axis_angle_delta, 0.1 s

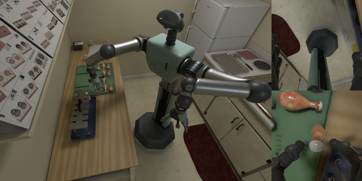R 452 -453 99, -9 -2 -100, 29 96 -5, 46, tips 0 -32 145, 23 99 132, 0 31 147, -23 102 129. L 354 341 331, 0 0 -100, 48 -88 0, 126, tips 0 76 145, 23 -74 147, 0 -74 147, -23 -74 147. Base. Camera 830 500 1106, -46 -50 -74, -74 67 1

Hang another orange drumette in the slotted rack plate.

right position: 0.0 0.1 0.4; rotation: 0.07 -0.32 -0.94 12.8; gripper: 4.5; thumb: 0.0 0.0 0.0; index: 0.0 0.4 -0.4; middle: 0.0 0.0 0.0; ring: 0.0 0.0 0.0
left position: 0.0 0.0 0.0; rotation: 0.86 -0.48 0.16 0.1
base: 0.0 0.0 0.0
